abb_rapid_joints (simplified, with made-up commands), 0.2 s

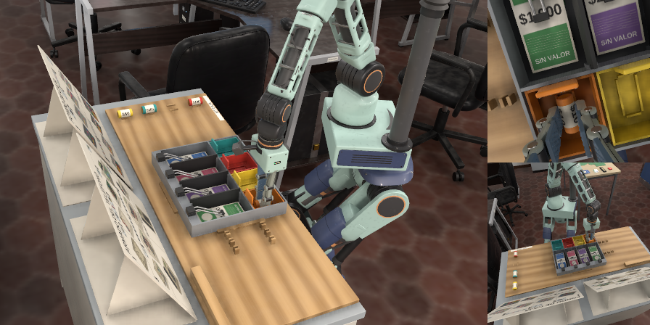R joints -35 25 17 117 -12 39 36, 307 321 47, 0 0 -100, 40 -92 0, 20. Torso joints 289. Base. Camera 454 1570 1103, -6 -80 -60, -100 2 7
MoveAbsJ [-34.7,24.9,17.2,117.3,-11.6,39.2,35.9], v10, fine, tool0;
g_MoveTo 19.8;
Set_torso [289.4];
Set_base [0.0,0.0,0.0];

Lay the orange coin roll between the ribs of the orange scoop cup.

MoveAbsJ [-34.9,24.7,17.0,117.8,-11.9,38.5,36.3], v10, fine, tool0;
g_MoveTo 34.9;
